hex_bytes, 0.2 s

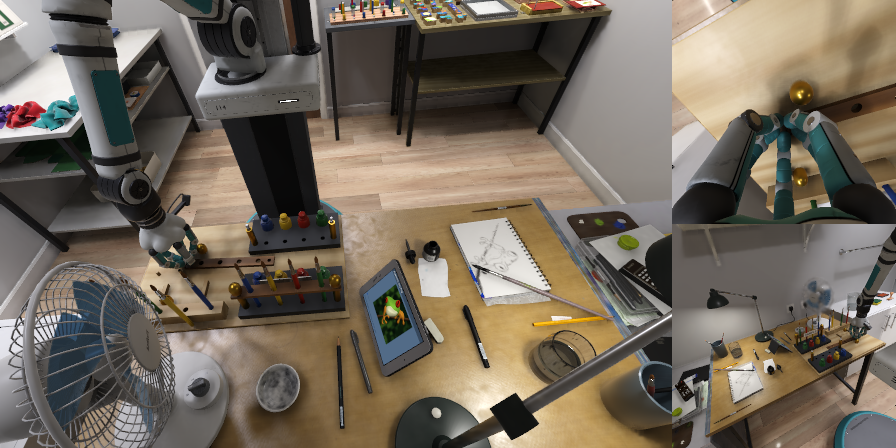R -439 636 452, 1 100 -1, 29 -1 -96, 13, tips 0 -14 147, 12 -4 147, 13 11 148, -8 11 146, -13 -4 147. Base. Camera 668, -5 76 65, 100 7 0

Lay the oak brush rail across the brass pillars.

7877A78027FF80385EF2C8008008008008008007DB7F47F3800800800800800800800800800
